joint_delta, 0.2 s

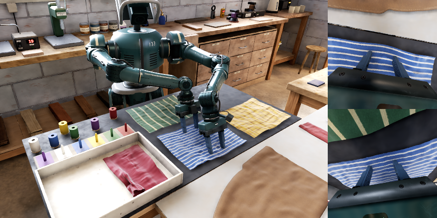R joints 91 -11 -101 67 -102 71 -115, 493 155 17, 30 9 -95, -30 95 -1, 58. L joints 87 27 -97 66 70 -69 -119, 657 207 16, 38 12 -92, 29 -96 0, 58. Torso joints 291. Base. Camera 1353 -223 651, -83 24 -50, 27 96 2

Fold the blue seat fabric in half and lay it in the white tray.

R496499498494499497496500 L496498500494499504497500 B500500500
